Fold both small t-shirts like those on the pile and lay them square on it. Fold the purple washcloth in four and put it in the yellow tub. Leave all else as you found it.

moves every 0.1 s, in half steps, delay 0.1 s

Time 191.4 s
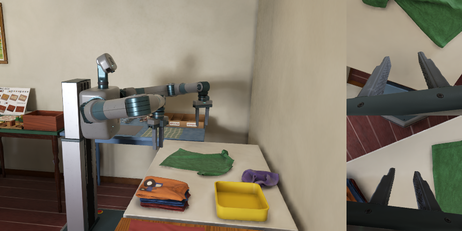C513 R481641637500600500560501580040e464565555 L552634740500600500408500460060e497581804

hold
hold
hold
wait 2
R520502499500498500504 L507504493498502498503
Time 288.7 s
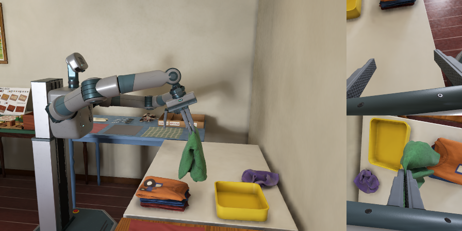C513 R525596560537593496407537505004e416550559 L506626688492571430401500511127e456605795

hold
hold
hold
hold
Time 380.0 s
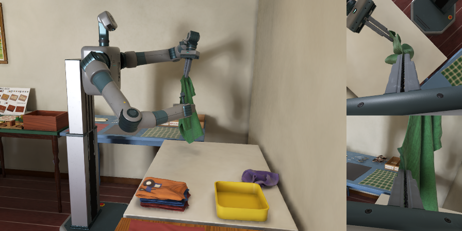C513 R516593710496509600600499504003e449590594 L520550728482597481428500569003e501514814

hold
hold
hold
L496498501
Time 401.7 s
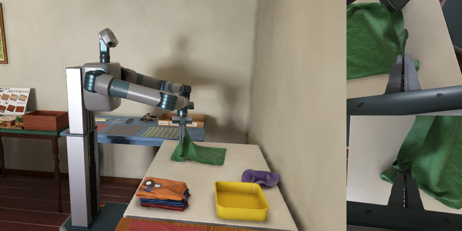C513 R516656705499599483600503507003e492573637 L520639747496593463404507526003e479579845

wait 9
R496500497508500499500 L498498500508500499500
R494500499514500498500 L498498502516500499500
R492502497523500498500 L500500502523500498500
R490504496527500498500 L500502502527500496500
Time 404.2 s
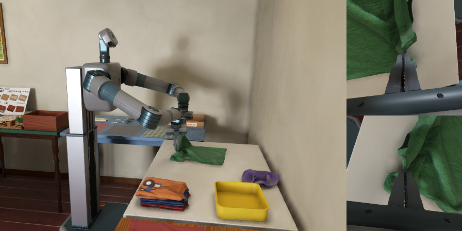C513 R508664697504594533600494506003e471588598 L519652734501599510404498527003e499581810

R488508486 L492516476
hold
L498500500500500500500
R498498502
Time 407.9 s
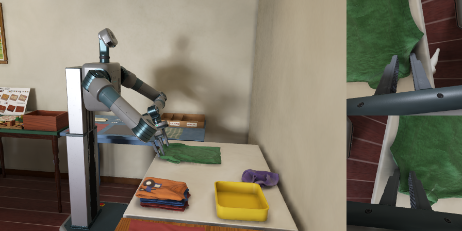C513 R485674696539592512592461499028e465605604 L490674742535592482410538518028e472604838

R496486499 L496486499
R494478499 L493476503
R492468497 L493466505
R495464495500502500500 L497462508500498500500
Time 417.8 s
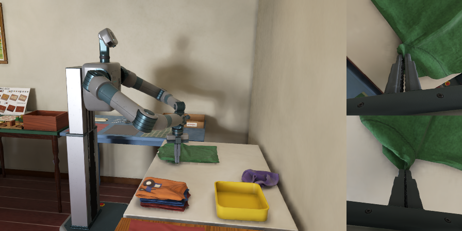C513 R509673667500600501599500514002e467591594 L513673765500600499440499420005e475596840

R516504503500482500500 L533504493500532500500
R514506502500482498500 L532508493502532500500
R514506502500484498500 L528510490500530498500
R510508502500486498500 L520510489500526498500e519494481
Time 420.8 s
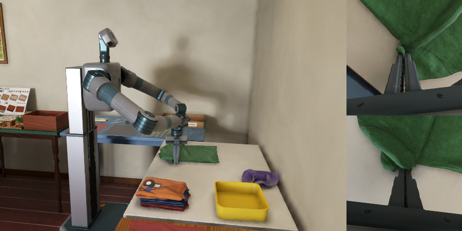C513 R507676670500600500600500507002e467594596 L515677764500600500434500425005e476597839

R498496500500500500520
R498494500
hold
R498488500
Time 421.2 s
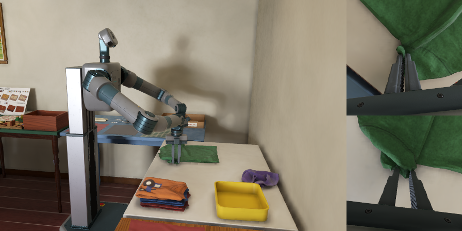C513 R507676670500600500600500507022e467594596 L515677764500600500434500425005e476597839

R498484500
R496476499
R494472497
R492466497500508500500
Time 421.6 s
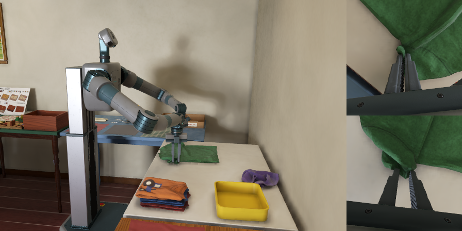C513 R507673670500600500600500507022e468593596 L515677764500600500434500425005e476597839

R490464498500518500504
R484466499500530500500e501486492
R480468501500538500503
R474472500500542500500
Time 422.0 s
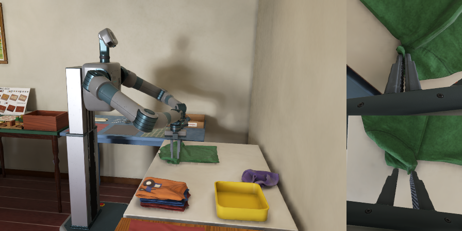C513 R506667670500600500600500495029e467590595 L515677764500600500434500425005e476597839

R469476501500542500500
R467486501500540500500
R467494503500538500503
R471502502500534500500
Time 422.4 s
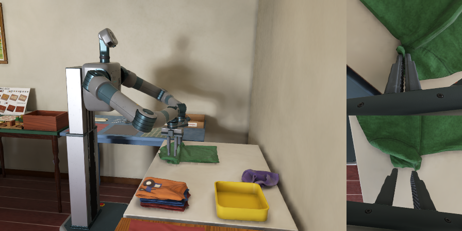C513 R501664670501600500596500471032e466590593 L515677764500600500434500425005e476597839

R477506502500528500500
R486506502500518500500
hold
hold
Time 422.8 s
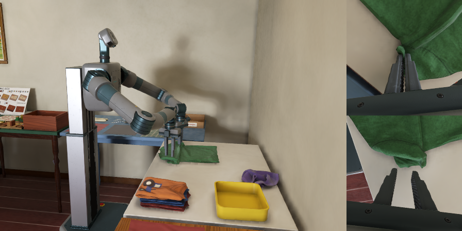C513 R497665671501600500590500456032e464593592 L515677764500600500434500425005e476597839

hold
R500516502500490500500
R503534505500480500500
R507550507500472500500
R509552507500472500500
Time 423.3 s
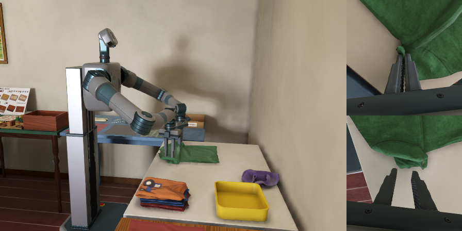C513 R497667671500600500592500460032e464594593 L515677764500600500434500425005e476597839

R505544505
R502534502500490500500
R500524500
R500518500
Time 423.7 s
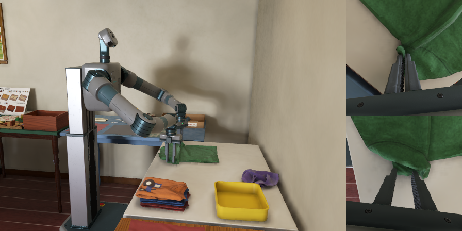C513 R499676672500600500596500472032e465597595 L515677764500600500434500425005e476597839

R498512500500500498497
R498508500
hold
hold
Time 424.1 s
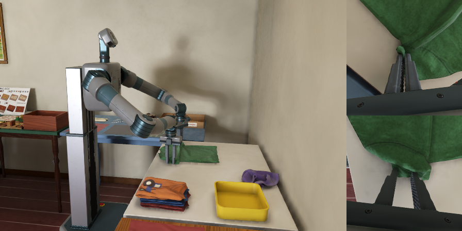C513 R499678672501600500596499472029e464598596 L515677764500600500434500425005e476597839

R496504499500500502494
hold
R498504498500500500495
hold
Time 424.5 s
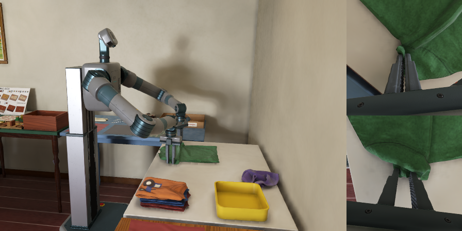C513 R499678672500600500596500473023e464598596 L515677764500600500434500425005e476597839

R498504498500502500494
hold
R498504500500500502496
hold
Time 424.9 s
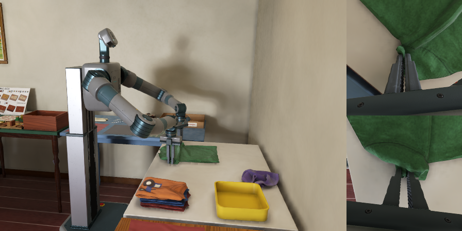C513 R499678672501600501596500472013e464598595 L515677764500600500434500425005e476597839

hold
hold
R496504499500500500497
hold
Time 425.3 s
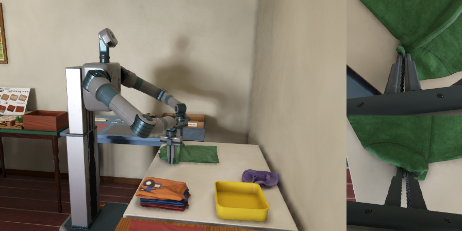C513 R499678672500600501596500472010e464598596 L515677764500600500434500425005e476597839

R496504497
R498504498
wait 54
R497496495
R497488491
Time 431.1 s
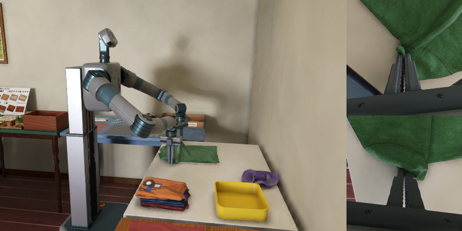C513 R500678672500600501596500473005e464598596 L515677764500600500434500425005e476597839

R501478484
R503470480
R506470473
R511478469
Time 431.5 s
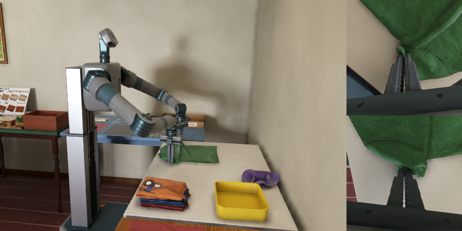C513 R500675670500600501596500472005e464596594 L515677764500600500434500425005e476597839

R513492468
R515504470
R512514476
R507518483
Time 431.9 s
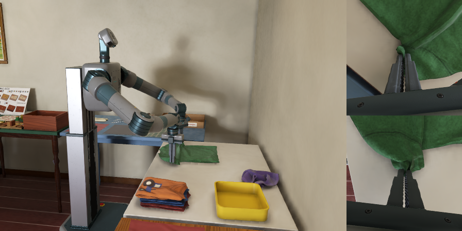C513 R502673665500600501596500472005e462594590 L515677764500600500434500425005e476597839

R503514492
hold
hold
hold
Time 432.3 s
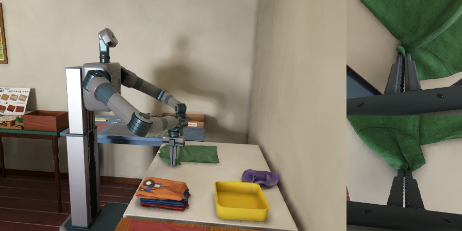C513 R503676663500600501596500472005e461594590 L515677764500600500434500425005e476597839

hold
R498496500500500500508 L498496500500500500510
R498496500500500500521 L498496500500500500522
R498494500 L498494500
R498492500 L498492500
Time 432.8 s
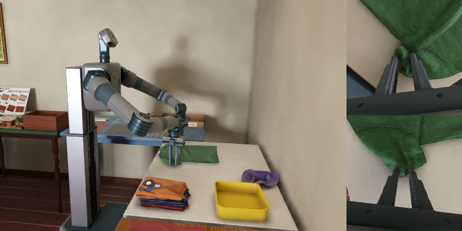C513 R503675663500600501596500472026e461594590 L515676764500600500434500425027e476596839

R500480500 L500478498
R502466500 L503462494
R510452504 L511446483
R519446509 L519440473500502500500
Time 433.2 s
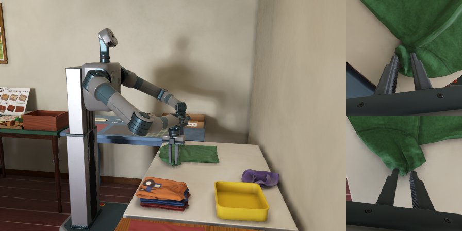C513 R504673663500600501596500472026e462593590 L515674764500600500434500425027e476595839

R534446516500498498500 L531444458500514498500
R547450520501494496497 L543450448501528496497
R559458522503490494500 L551460437501538496500
R567466527503488492497 L558468430503544494500
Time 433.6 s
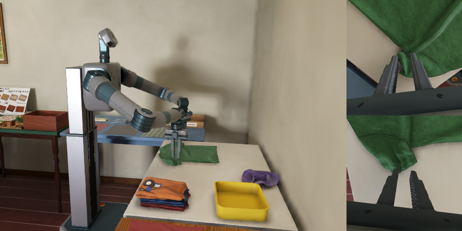C513 R509664665501600501596499473023e466589591 L520664758501600500429501429027e482592835

R573476528503488492500 L560478427503544494497
R576484528503488492497 L561486425501544494493e551482423
R577492526503490492500 L560492427501544494500
R575498526503490492497 L560496429501542492500
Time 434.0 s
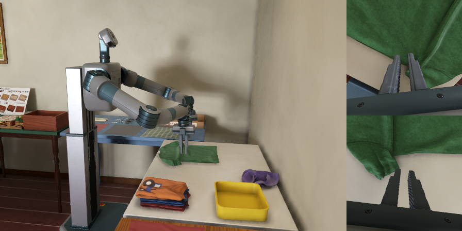C513 R521660670504600503598496480017e471586597 L530660746504600500414503450017e491590822

R569502523503490492500 L555500436501540492500
R564504518503490494500 L552502439501536494496
R555506513503492494500 L546506451501532496500
R545508507503494494500 L539506460501526496500
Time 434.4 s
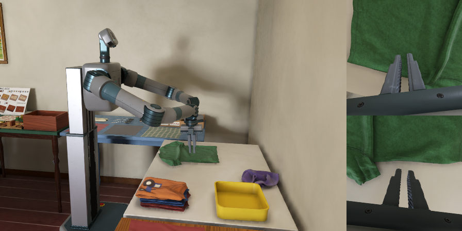C513 R534660674507600505599493486014e476586604 L541660734507600500404507472013e497587810

R528506502 L524504475499516496500
R514502502 L510500487
hold
hold
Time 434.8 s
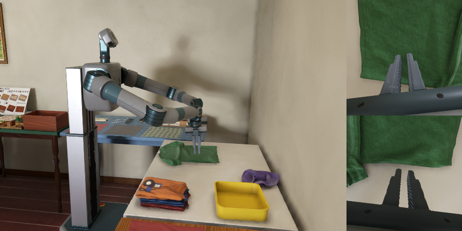C513 R540661675509599507599492489014e478586607 L546661729508600499402508484013e499587804

hold
hold
B507504500
B518510501
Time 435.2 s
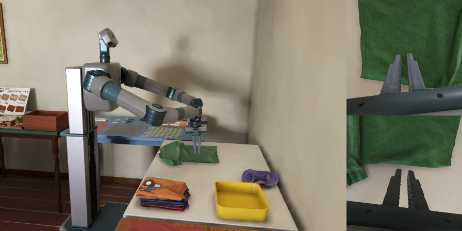C513 R540661675510599507599491489014e478586607 L546661729509600499402508484013e499587804

B530517502
B538521502
B542524502
B540522502
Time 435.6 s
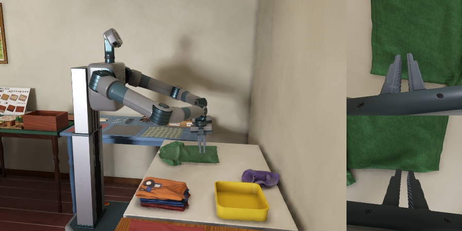C513 R551661680510599507599491489014e489586612 L557661734509600499402509483013e509587809

B532518502
B520511501
R491492494
hold
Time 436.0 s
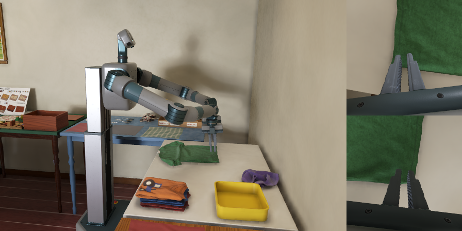C513 R567662688509599506599492490014e504586618 L572662741508600498402508483013e523587816

hold
hold
hold
hold
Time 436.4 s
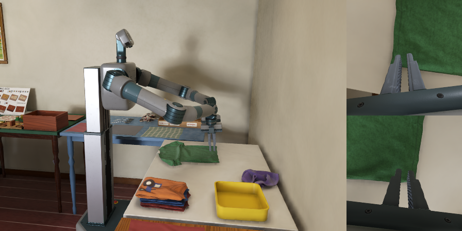C513 R565660686510599507599491490014e503586618 L570661740509600499402509483013e523587816

hold
hold
hold
hold
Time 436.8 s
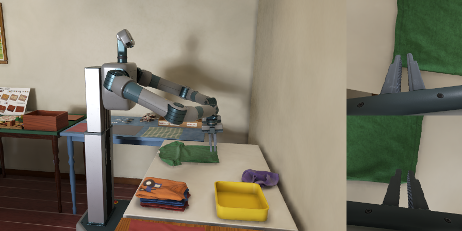C513 R566661687509599507599491490014e504586618 L571661741509600499402508483013e523587816

hold
hold
R502510500498500502500 L500510502500502502500
R504522499497500504500 L502522502501504504500
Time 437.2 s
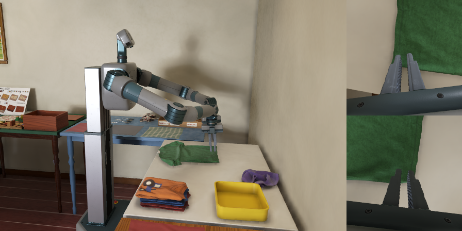C513 R566661687509599507599491490014e504586618 L571661741509600499402508483013e523587816

R508540499495500507500 L506540503501508506500
R512552500494500509500 L508550503501510506500
R512560500493500509500 L508558503501510508500
R509562497493502509500 L503560505503510509500
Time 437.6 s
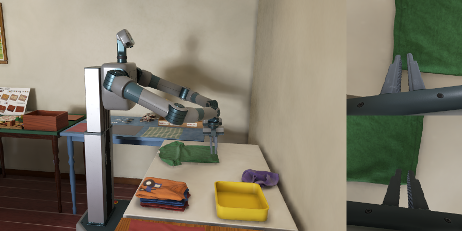C513 R568667687506600504599495490014e505588623 L572667741506600499401505487013e523590814

R504552499493500507500 L502552502503508509500
R502540498495500505500 L500540502501508504500
R507522497 L506522499
R513510496500500502497 L513510496500502500500
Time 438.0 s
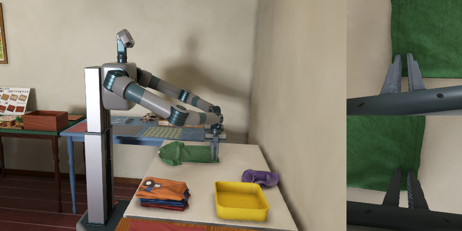C513 R569677686500600500599500490014e507591630 L573677742500600500400500492013e523593809

R523502494500500500500 L526500492
R532502489 L534502491
R538502488 L542500489
R541502486 L545500487
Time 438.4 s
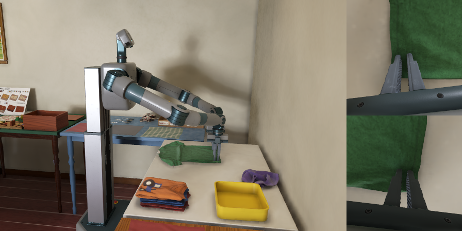C513 R572678686500600500599501490011e508591633 L577678741500600500400500493013e524594805

R541502486 L545500487
R541502484 L545500487
R541502486 L542500489
R538502488 L540500488
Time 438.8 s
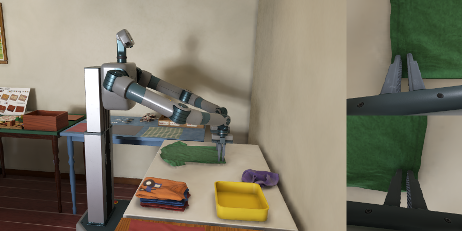C513 R580678683499600500599501490011e510590638 L585678739500600500400500493013e525592797

R532502491 L534500489
R524502492 L528500492
R513502494 L517500497
hold
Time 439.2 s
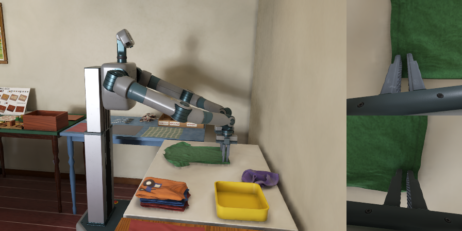C513 R586678682499600500599501490011e512589643 L591678737500600500400500493013e526591789

R500502498
hold
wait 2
R487484494500490500500 L498496500500496500500
R474464488500478500500 L498490498498494500500
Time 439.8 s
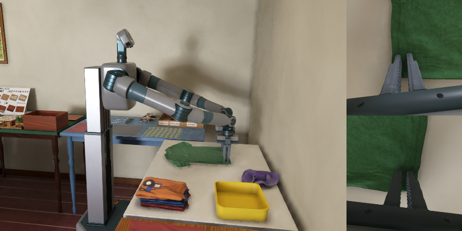C513 R587678681500600500599500490011e513589644 L592678736500600500400500493013e526591788

R458452483500468500500 L499480496498488498500
R446452481500466500500 L496470489497484495500
R434460481500464500500 L493464481497478495500e506484503
R428468480500464500503 L490464472497474495500
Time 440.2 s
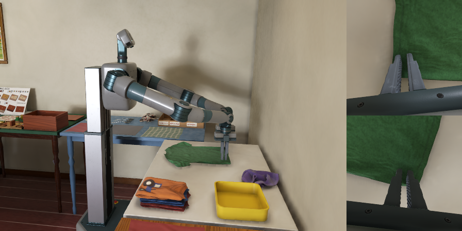C513 R581672679500600500600500505011e510586634 L592676736501600499401501487013e527590790

R426476480500464500500 L490468462497470495500
R427480478500464502500 L487472453495468495503
R425484478500464502500 L485474443495464495500
R422484480500462502504 L483476439493462495504
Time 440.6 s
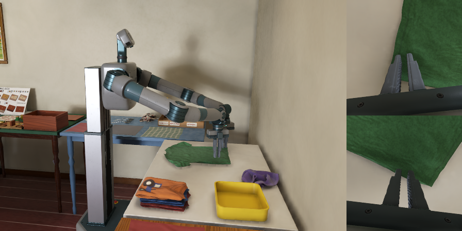C513 R569667676501600500596499526014e505584620 L591670730504600497404503471013e527588790

R420486481500462502500 L480480432493458495500
R420488481502462502500 L481484430493458493500
R422490481502462502500 L479488428493456493500
R420492481500462502504 L479492428493456493505
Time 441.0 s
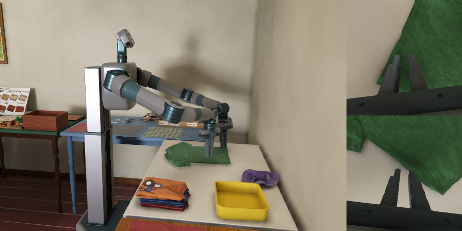C513 R556665672501600500588500548018e499583610 L588667718508600495414505449017e527589786

R420494483500462502500 L477492426493454493500
R419496485500462502500 L477494428493454493500e494506448
R419496485500464502500 L477494428493456493500
R419498485500464500503 L477498429493456493504
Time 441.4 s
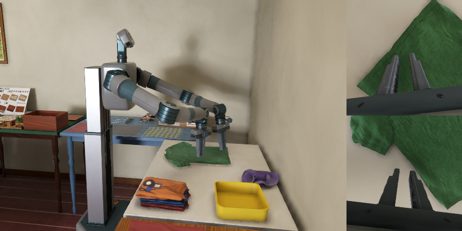C513 R543664669500600500575500566022e493582601 L585666705514599494432506427022e526591779

R419498487500462500500 L476498433493458493500
R419500489500462500500 L476500435493458493500
R420500491500462502500 L477500442493462495500
R422502492500464502504 L476502446493464495504
